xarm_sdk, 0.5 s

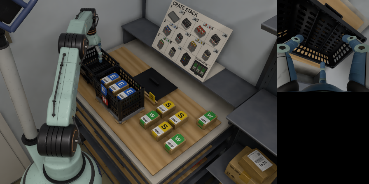R 429 519 182, -1 0 -100, -2 100 0, 115, tips 0 -65 147, 56 33 147, -57 33 147. Base. Camera -100 -584 1091, 43 55 -71, 79 -61 0
arm.set_servo_cartesian([428.5, 518.6, 181.9, 180.0, -0.3, -179.0])
arm.set_gripper_position(685)
arm.move_thumb(0.0, -65.2, 146.8)
arm.move_index(56.2, 32.8, 147.0)
arm.move_middle(-56.9, 32.6, 146.8)
base.move(0.0, 0.0, 0.0)

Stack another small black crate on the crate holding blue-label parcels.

arm.set_servo_cartesian([428.4, 515.5, 116.8, 179.9, 0.3, -179.0])
arm.set_gripper_position(687)
arm.move_thumb(0.0, -65.1, 146.7)
arm.move_index(56.5, 33.0, 147.0)
arm.move_middle(-57.1, 33.2, 146.6)
base.move(0.0, 0.1, 0.0)
